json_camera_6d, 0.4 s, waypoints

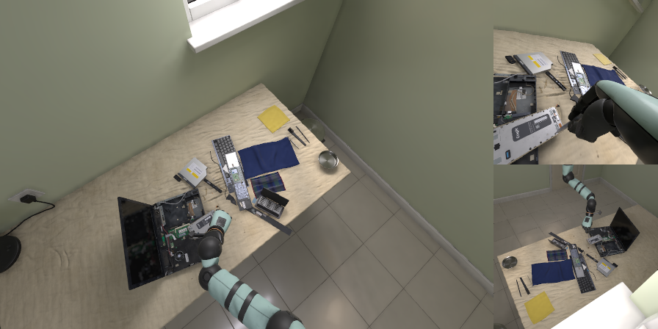R -133 251 867, -18 39 91, 32 -85 42, 0, tips 15 38 124, 21 54 125, 5 51 124, -12 43 55, -28 40 51. Base. Camera 1777, 0 -38 -93
{"arm": {"position": [-0.133, 0.251, 0.867], "rotation": [-0.932, -0.360, -0.028, 0.316, -0.850, 0.422], "gripper": 0.000, "thumb": [0.015, 0.038, 0.124], "index": [0.021, 0.054, 0.125], "middle": [0.005, 0.051, 0.124], "ring": [-0.012, 0.043, 0.055], "little": [-0.028, 0.040, 0.051]}, "base": [0.000, 0.000, 0.000]}

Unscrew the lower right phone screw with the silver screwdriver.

{"arm": {"position": [-0.131, 0.252, 0.869], "rotation": [-0.934, -0.356, -0.030, 0.311, -0.850, 0.425], "gripper": 0.000, "thumb": [0.016, 0.048, 0.121], "index": [0.020, 0.043, 0.121], "middle": [0.004, 0.051, 0.124], "ring": [-0.012, 0.042, 0.056], "little": [-0.027, 0.040, 0.051]}, "base": [0.000, 0.000, 0.000]}
